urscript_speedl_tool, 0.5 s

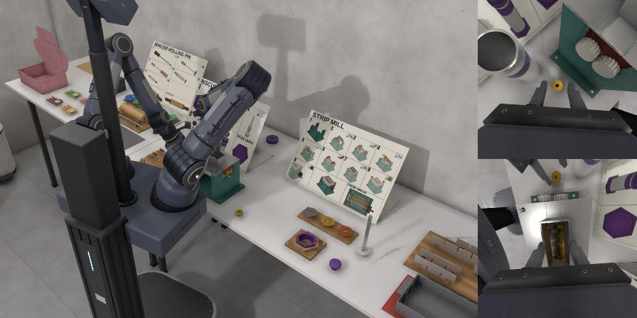R -105 993 1476, 0 100 0, 67 0 74, 49. L -213 1098 1582, 48 88 -2, -5 1 -100, 41. Base. Camera 1148, 0 57 82, 100 0 0

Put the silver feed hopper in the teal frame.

speedl(in_tool([0.000, -0.001, 0.003, 0.00, 0.00, 0.00]), a=5) # right
rq_move(111) # right
speedl(in_tool([0.000, 0.000, 0.000, 0.00, 0.00, 0.00]), a=5) # left
rq_move(160) # left
set_base([0.000, 0.000, 0.000])
